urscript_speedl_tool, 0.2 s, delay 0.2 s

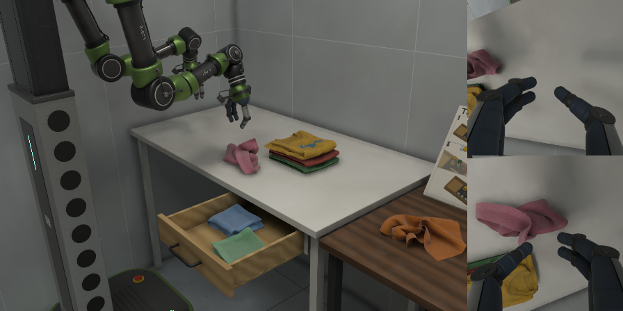R -10 538 1614, -8 96 27, -55 -27 79, 34, tips 0 -26 146, 12 25 146, -12 25 147. L -176 512 1900, 16 96 -21, -33 25 91, 25, tips 0 22 146, 12 -20 147, -12 -21 147. Base. Camera 1479, -2 38 92, 100 5 0

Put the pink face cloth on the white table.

speedl(in_tool([-0.021, -0.041, 0.063, 0.42, -0.11, 0.17]), a=5) # right
rq_move(168) # right
set_thumb([0.000, -0.006, 0.001]) # right
set_index([0.000, 0.006, 0.000]) # right
set_middle([0.000, 0.009, 0.000]) # right
speedl(in_tool([0.000, 0.000, 0.000, 0.00, 0.00, 0.00]), a=5) # left
rq_move(205) # left
set_thumb([0.000, 0.000, 0.000]) # left
set_index([0.000, 0.000, 0.000]) # left
set_middle([0.000, 0.000, 0.000]) # left
set_base([0.000, 0.000, 0.00])
